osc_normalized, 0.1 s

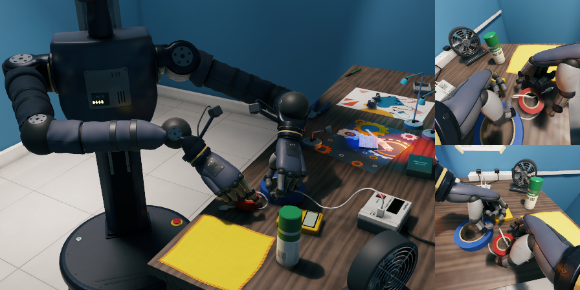R 531 292 41, -18 54 -82, 95 32 0, 49, tips 15 3 124, 15 91 126, 7 43 74, -10 40 66, -22 39 60. L 555 346 41, -2 -36 -93, -100 8 -1, 12, tips 17 -28 107, 17 -66 108, 6 -43 74, -10 -40 66, -21 -39 59. Camera 1397 18 652, -86 21 -47, 24 97 -2

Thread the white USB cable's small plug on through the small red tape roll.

[0.015, -0.046, 0.066, 0.000, 0.000, 0.000, -0.03, 0.000, 0.000, 0.000, 0.000, 0.000, 0.000, 0.000, 0.000, 0.000, 0.000, 0.000, 0.000, 0.000, 0.000, 0.000, 0.000, 0.056, 0.063, 0.000, 0.000, 0.000, 0.75, 0.000, 0.000, 0.000, 0.000, 0.000, 0.000, 0.000, 0.000, 0.000, 0.000, 0.000, 0.000, 0.000, 0.000, 0.000]
